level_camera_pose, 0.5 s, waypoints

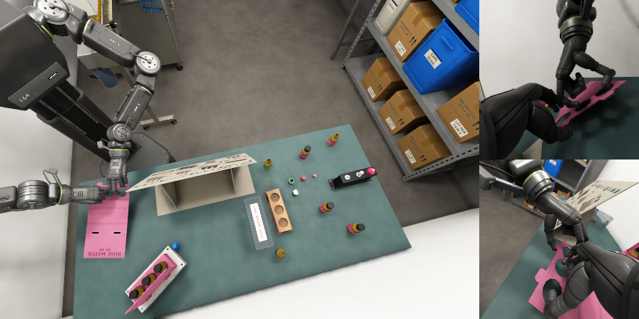R -522 794 198, 0 97 23, 100 0 1, 33, tips 13 8 92, 13 70 93, 5 36 62, -8 34 54, -18 33 49. L -458 783 210, -6 86 -51, -6 50 86, 35, tips 13 -16 104, 20 -64 105, 5 -63 105, -8 -33 55, -18 -32 50. Base. Camera 853, -1 93 38, 100 1 0
R369699299500597523600500501033t500500500i500500500m500500500r500500500l500500500 L385696302494586449494550586035t500500500i500500500m500500500r500500500l500500500 B500500500

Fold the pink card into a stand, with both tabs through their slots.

R372702275499599517600500505034t500501501i500502500m500500499r500500502 L385696302494586449495550586035i501501500
